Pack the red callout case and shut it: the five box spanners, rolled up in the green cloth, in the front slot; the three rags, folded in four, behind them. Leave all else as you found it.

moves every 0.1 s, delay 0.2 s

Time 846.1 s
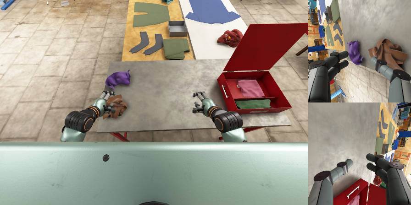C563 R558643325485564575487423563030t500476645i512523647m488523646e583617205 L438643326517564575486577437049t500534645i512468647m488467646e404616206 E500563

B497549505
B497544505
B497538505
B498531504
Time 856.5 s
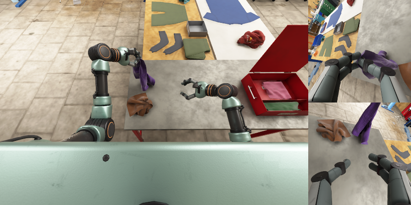C564 R542645346435560547522457587039t500471645i512527647m488528646e586624241 L476617381558559556514561422000t500504642i512495644m488495645e441619277 E500563

R493500508496499508500 L505478495496496488500
R493500508496499508500 L505479495496497487500
R493501508495499508500 L505481495495497487500
R493501508495499508500 L505482495495496488500
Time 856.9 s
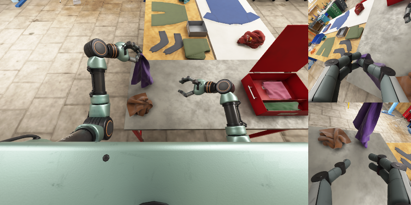C564 R539646350427555541526466590039t500471645i512527647m488528646e584624247 L478608379565551556529551419000t500503642i512495644m488495645e439619278 E500563

R494501508496499508500 L505483495495496488500
R494500508496499508500 L505484495496496488500
R494500508496499508500 L505485494496496488500
R493500508495499508500 L506485493495496487500
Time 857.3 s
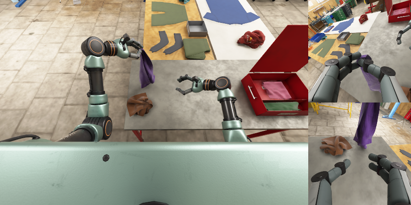C564 R536646354420548537528476593039t500471645i512527647m488528646e581624253 L481600377571543556542538418000t500503642i512495644m488495645e439619278 E500563

R493501508495500508500 L506486494495497488500
R493501509496500508500 L506488494495496488500m500513493
R493501508496499508500 L505489494496496488500
R494500508495499508500 L505490493496496487500
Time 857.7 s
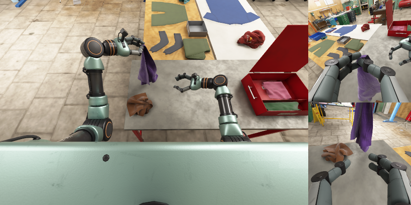C564 R533647358414540533530486594039t500471645i512527647m488528646e578623259 L483595375574534557553523418000t500503642i512495644m488495645e440620276 E500563

R494500508495499507500 L506491493495496487500
R494500507496499507500 L506493493496497489500
R494500506497499506500 L505495494497497491500
R496500504498500504500 L503496495497498493500
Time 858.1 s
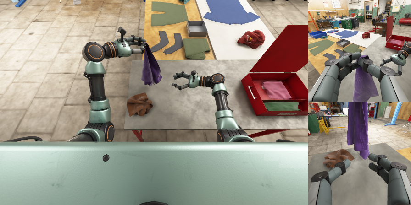C564 R530647362410532529529496596039t500471645i512527647m488528646e576622266 L486591373576525560560507420000t500503642i512495644m488495645e442622272 E500563

R497500502498500503500 L502497496498499495500
L501498498499499497500
hold
hold
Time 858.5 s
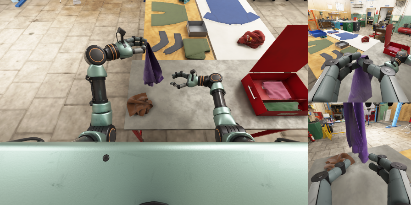C564 R529648364408528527528500596039t500471645i512527647m488528646e575621269 L487590372577521561562500422000t500503642i512495644m488495645e443622270 E500563

R500499499
L499499498
hold
hold
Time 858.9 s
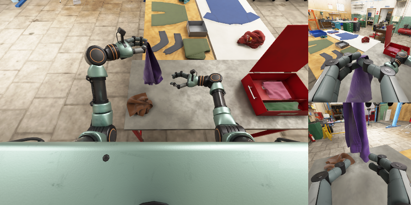C564 R529648364408528527529500596039t500471645i512527647m488528646e575621269 L487590372577521561562500422000t500503642i512495644m488495645e443622270 E500563

hold
hold
hold
hold
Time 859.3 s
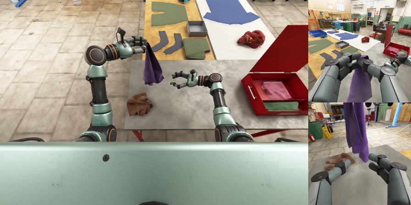C564 R529648364408528527529500596039t500471645i512527647m488528646e575621269 L487590372577521561562500422000t500503642i512495644m488495645e443622270 E500563

hold
hold
hold
hold
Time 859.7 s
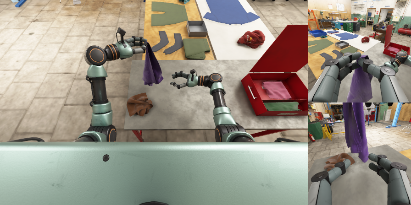C564 R529648364408528527529500596039t500471645i512527647m488528646e575621269 L487590372577521561562500422000t500503642i512495644m488495645e443622270 E500563

hold
hold
hold
hold
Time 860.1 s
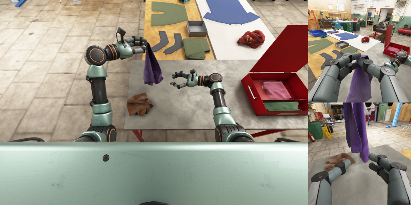C564 R529648364408528527529500596039t500471645i512527647m488528646e575621269 L487590372577521561562500422000t500503642i512495644m488495645e443622270 E500563

hold
hold
hold
hold
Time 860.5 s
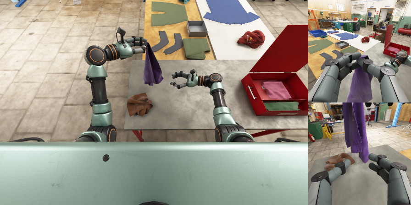C564 R529648364408528527529500596039t500471645i512527647m488528646e575621269 L487590372577521561562500422000t500503642i512495644m488495645e443622270 E500563

hold
hold
hold
hold
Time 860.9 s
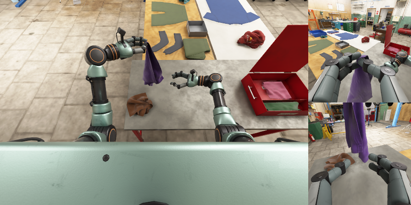C564 R529648364408528527529500596039t500471645i512527647m488528646e575621269 L487590372577521561562500422000t500503642i512495644m488495645e443622270 E500563

hold
hold
hold
hold
hold
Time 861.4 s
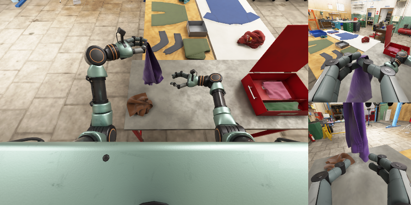C564 R529648364408528527529500596039t500471645i512527647m488528646e575621269 L487590372577521561562500422000t500503642i512495644m488495645e443622270 E500563

hold
hold
hold
hold
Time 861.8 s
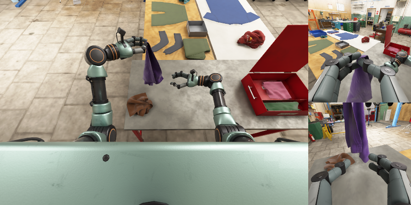C564 R529648364408528527529500596039t500471645i512527647m488528646e575621269 L487590372577521561562500422000t500503642i512495644m488495645e443622270 E500563

hold
hold
R498499501500497500500
R496498504500493499500
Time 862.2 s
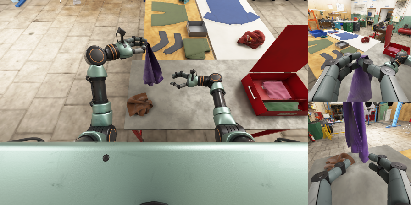C564 R529648364408528527529500596039t500471645i512527647m488528646e575621269 L487590372577521561562500422000t500503642i512495644m488495645e443622270 E500563

R493498507500488497500
R491499508500485496500m500499500
R490499508500484496500
R489498507500485496500
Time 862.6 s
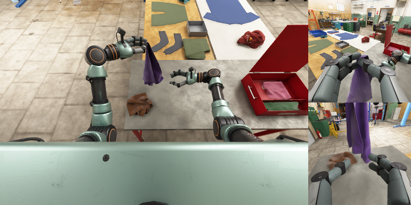C564 R527648366406531512513500599039t500471645i512527647m488528646e572614281 L487590372577521561562500422000t500503642i512495644m488495645e443622270 E500563

R487497505500488496500
R486498502501492497500t500501500i500499500
R485499500501496498500
R483499500
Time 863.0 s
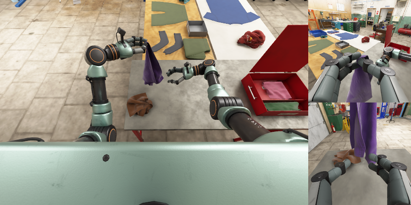C564 R522648368407535495495499600039t500471645i512527647m488527646e567603295 L487590372577521561562500422000t500503642i512495644m488495645e443622270 E500563

R483500500
R484500499500500500500i500499500
R485499497m500499500
R487499497499499500500
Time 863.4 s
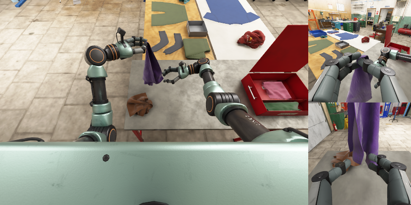C564 R514648369407536494493499600038t500472645i512527647m488527646e563602297 L487590372577521561562500422000t500503642i512495644m488495645e443622270 E500563

R490499496
R493498497
hold
hold
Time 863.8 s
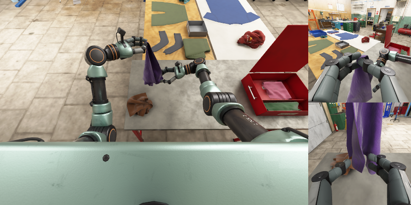C564 R510648368407536493492500600037t500472645i512526647m488526646e561602297 L487590372577521561562500422000t500503642i512495644m488495645e443622270 E500563

R500499498t500503500i500497500m500497500
Rt500505499i500495499
Rt500503500i500498500
Rt500506498i500495498m500496499
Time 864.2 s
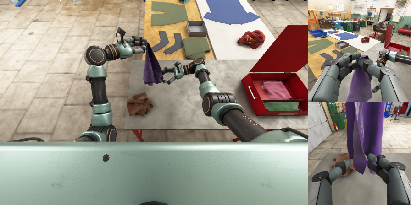C564 R510649368407536493492500600032t500474645i512524647m488525646e561603297 L487590372577521561562500422000t500503642i512495644m488495645e443622270 E500563

Rt500502500i500498500m500497500
Rt500503499i500497499
Rt500509497i500493498m500493498
Rt500501500i500499500m500499500
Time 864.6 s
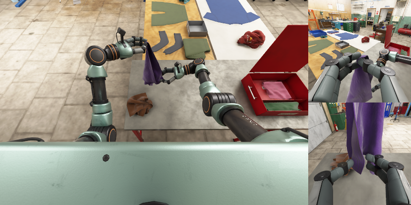C564 R510649368407536493492500600025t500478644i512520646m488521646e561603297 L487590372577521561562500422000t500503642i512495644m488495645e443622270 E500563

Rt500505499i500496499m500495499
Rt500497502i500502501m500502501
Rt500505499i500496499m500495499
Rt500497502i500502502m500501501
Rt500503500i500498500m500498500
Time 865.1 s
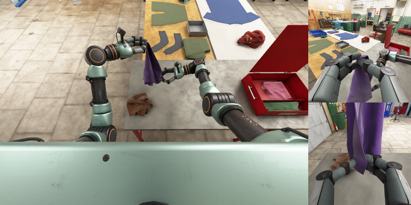C564 R510649368407536493492500600016t500483644i512517646m488517646e561603297 L487590372577521561562500422000t500503642i512495644m488495645e443622270 E500563

Rt500499501i500500501m500500501
Rt500505499i500496499m500497499
Rt500512495i500491497m500490497
Rt500501500i500499500m500499500
Rt500505499i500496499m500495499
Rt500495503i500503502m500503502
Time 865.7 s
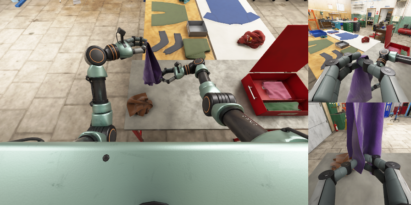C564 R510649368407536493492500600003t500491642i512511644m488511644e561603297 L487590372577521561562500422000t500503642i512495644m488495645e443622270 E500563

Rt500504499i500496499m500496499
Rt500512495i500490497m500490497
Rt500520489i500484493m500484493
Rt500517491i500486494m500486494
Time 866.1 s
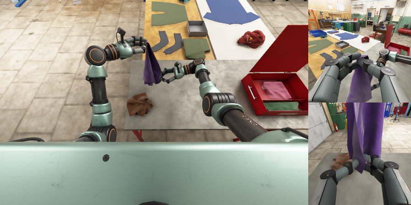C564 R510649368407536493492500600002t500491643i512510645m488510645e561603297 L487590372577521561562500422000t500503642i512495644m488495645e443622270 E500563

Ri500487494
Rm500485494
hold
Rt500516491
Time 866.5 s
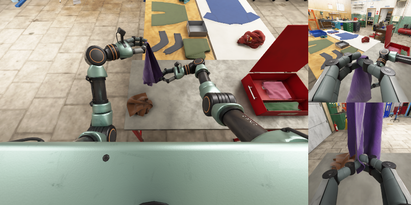C564 R510649368407536493492500600000t500495642i512506644m488508644e561603297 L487590372577521561562500422000t500503642i512495644m488495645e443622270 E500563

Rm500485493
Ri500487494
hold
hold
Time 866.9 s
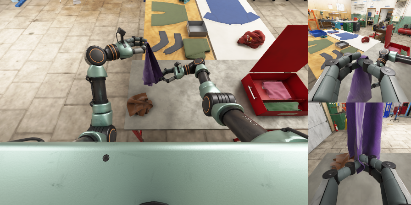C564 R510649368407536493492500600000t500495642i512506644m488508645e561603297 L487590372577521561562500422000t500503642i512495644m488495645e443622270 E500563

hold
hold
R500498497
hold
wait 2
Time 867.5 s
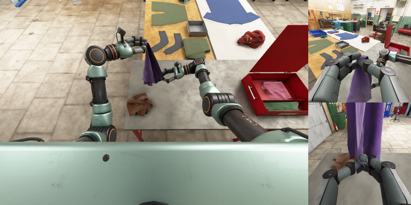C564 R510648368407536493492500600000t500495642i512506644m488508645e561603296 L487590372577521561562500422000t500503642i512495644m488495645e443622270 E500563

hold
R502495498502500499500 L498498495
R505492497504500497500 L497497490500501501500
R508488495507500495500 L495496485499501501500
R509485494509500493500 L493496481498501501500
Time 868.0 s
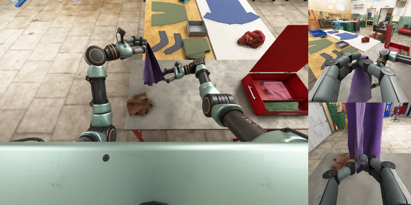C564 R510647368407537493492498600000t500495642i512505644m488508645e561605294 L487590370577521561562500422000t500503642i512495644m488495645e442623269 E500563

R509483493509500492500 L493496480498502502500
R509483494508500492500 L494496480
R509483496509500493500 L494498481499502501500
R509483496509499493500m500484493 L494499481498502501500
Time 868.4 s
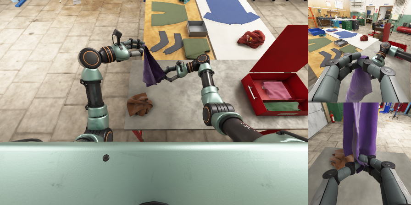C564 R514642367412547499492487599000t500495642i512505644m488508645e563612287 L484588363577524558560500420000t500503642i512495644m488495645e438624266 E500563

R509484494508500492500 L494499481498502502500
R508484494509500492500 L495499481499502502500
R507484494509500493500 L496500481499502501500
R507484494509500493500 L496501481498502501500
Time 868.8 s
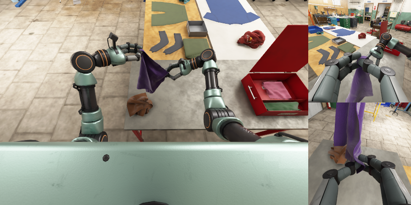C564 R519635365418557506489475596000t500495642i512505644m488508645e564615282 L482588355578527556558499419000t500503642i512495644m488495645e432625262 E500563

R507485494508500492500 L496502482498502501500
R507485494508499492500 L496504482498502502500
R506486494509499493500 L497504482
R506487494509500493500 L497505482499502501500
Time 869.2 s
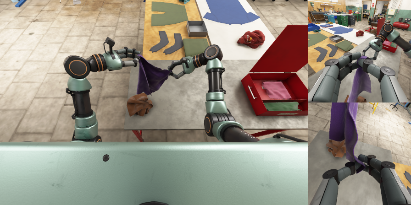C564 R522629363426565514486464592000t500495642i512505644m488508645e564617280 L480590348579530553556498417000t500503642i512495644m488495645e426626258 E500563

R506487493509500492500 L497505482498502501500
R505487493509500492500 L497506482498502502500
R505487493508500492500t500516491 L498508482
R505488493508499492500 L499509482499502501500
